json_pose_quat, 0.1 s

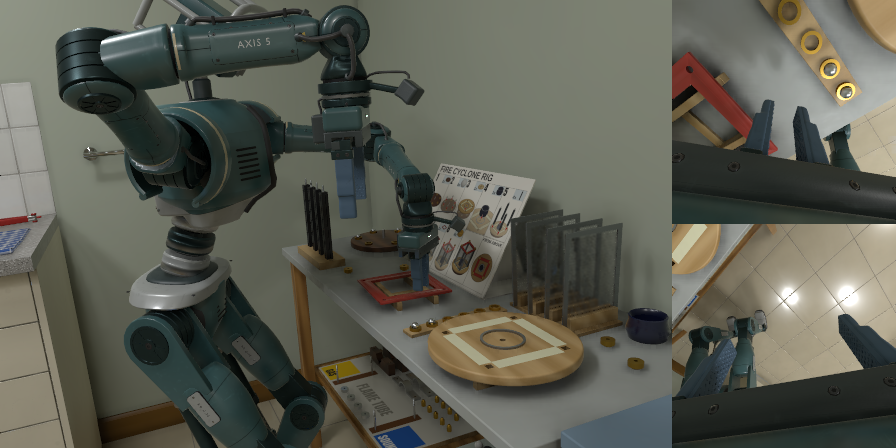R 386 -429 1110, 0 0 -100, 0 -100 0, 110. L 460 19 830, 0 0 -100, -39 -92 0, 22. Base. Camera 482 -1161 1251, -16 96 -23, 99 15 -8
{"right": {"position": [0.386, -0.429, 1.110], "rotation": [0.000, 1.000, 0.000, 0.000], "gripper": 0.110}, "left": {"position": [0.460, 0.019, 0.830], "rotation": [0.001, -0.980, 0.199, 0.000], "gripper": 0.022}, "base": [0.000, 0.000, 0.000]}

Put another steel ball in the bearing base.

{"left": {"position": [0.474, -0.027, 0.822], "rotation": [0.000, -0.980, 0.199, -0.001]}}
